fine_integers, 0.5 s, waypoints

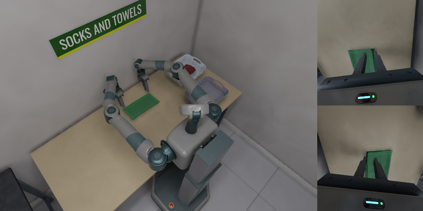R 704 -192 61, -35 1 -94, -93 11 35, 28. L 705 73 62, -33 0 -95, 95 -2 -33, 28. Base. Camera -237 527 1487, 42 -39 -82, -66 -75 1
70361,-19219,6104,19007,-21348,-3634,2801,70547,7316,6193,-20629,-20255,3474,2847,0,0,0

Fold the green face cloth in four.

67078,-19844,7454,10695,-27886,-2009,3101,64933,18842,9819,-21443,-21023,2025,2847,5,2,-3
